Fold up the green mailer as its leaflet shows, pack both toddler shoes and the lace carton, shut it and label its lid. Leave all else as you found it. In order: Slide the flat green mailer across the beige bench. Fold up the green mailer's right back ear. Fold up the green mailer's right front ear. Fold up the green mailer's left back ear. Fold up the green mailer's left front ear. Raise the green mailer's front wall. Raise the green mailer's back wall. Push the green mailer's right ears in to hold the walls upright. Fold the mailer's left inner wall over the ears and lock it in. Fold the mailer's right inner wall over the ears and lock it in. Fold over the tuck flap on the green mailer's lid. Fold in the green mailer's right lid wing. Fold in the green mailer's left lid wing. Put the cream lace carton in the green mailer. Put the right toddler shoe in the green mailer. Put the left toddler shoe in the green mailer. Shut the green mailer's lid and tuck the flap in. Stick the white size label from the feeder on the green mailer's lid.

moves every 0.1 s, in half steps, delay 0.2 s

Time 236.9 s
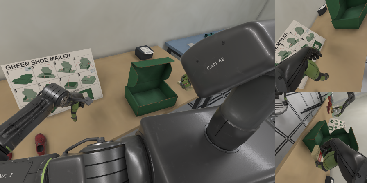C541 R589651445475583551410500456034t515519624i521569626m504567625r487561622l472563609e652604367 L446648376500600500492500400066t515494625i521412625m504413625r488412622l472410609e415605282

hold
hold
R463494483 L486498486503512504500t500510500i500490500m500490500r500490500l500492497
R427492471500502500500 L472498476505526507500
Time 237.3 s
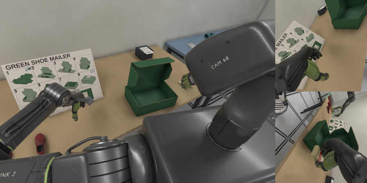C541 R590651445475583550411500455034t515519624i521569626m504567625r487561622l472563609e652604367 L447648376500600500492500400066t515494625i521412625m504413625r488412622l472410609e415605282

R405490462 L463498469508532511500
R401490459500502500500 L459500468508534511500i500498500
R398494457e477502522 L459500468508536511500
R400498457 L461502468508536511500
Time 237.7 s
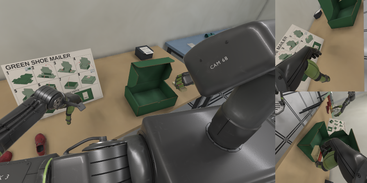C541 R577650440475583551410500456034t515519624i521569626m504567625r487561622l472563609e651604368 L442648372495600503477502403085t515503625i521403625m504403625r488403622l472403606e414598275

R402500456500500500500 L461504468508534511500
R403506460 L461506468508534511500
R412522491 L458508466508536511500
R423542526 L456512464508536511500
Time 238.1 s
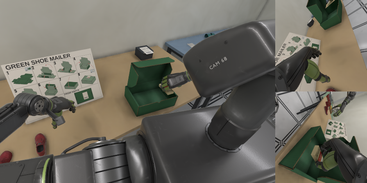C541 R555650431476583551410500457034t515519624i521569626m504567625r487561622l472563609e645606373 L432649366489599511452505412086t515504625i521402625m504403625r488402622l472403606e413586268

R446566543 L456516464508536511500
R468584543 L456520464508536513500
R487588532e454538503 L456522462508536513500
R497582517e467534497 L456524462508534511500
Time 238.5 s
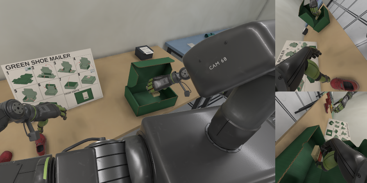C541 R538659434476583551410500457034t515519624i521569626m504567625r487561622l472563609e631612379 L422652359485597521431505428086t515504625i521403625m504403625r488402622l472403606e414578264

R503564506 L460522464507532509500
R504542499 L467518471507526509500
R504518499 L481510483503516506500
hold
